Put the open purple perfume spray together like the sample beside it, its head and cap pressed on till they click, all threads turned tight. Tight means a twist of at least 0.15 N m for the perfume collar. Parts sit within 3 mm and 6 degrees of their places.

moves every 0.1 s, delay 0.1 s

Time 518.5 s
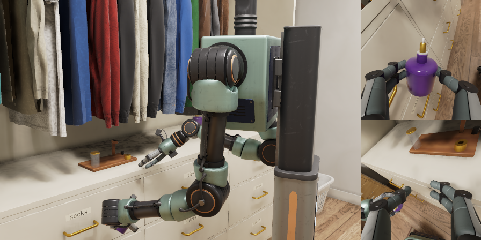C511 R464610598418556509523519596038t500472646i512527646m488526646e585590561 L450650550498552585578554469053t500536645i512466647m488466647e521593469

R484500548529503507500
R478502549526502503500
R474500544521501499500
R475500532515501496500
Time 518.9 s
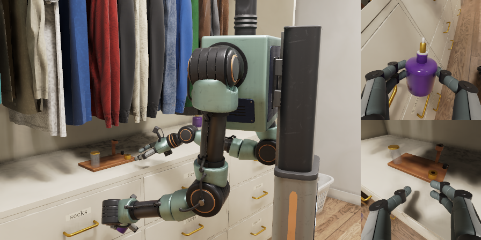C511 R455610618415544529524485596038t500472646i512527646m488526646e580592572 L450650550498552585578554469053t500536645i512466647m488466647e521593469

R480502518509501496500
R489502507504501497500
hold
hold
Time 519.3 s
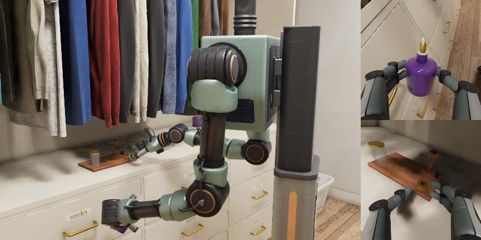C511 R449610624417545533525476594038t500472646i512527646m488526646e573593575 L450650550498552585578554469053t500536645i512466647m488466647e521593469

hold
hold
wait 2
R495503501
R489506505
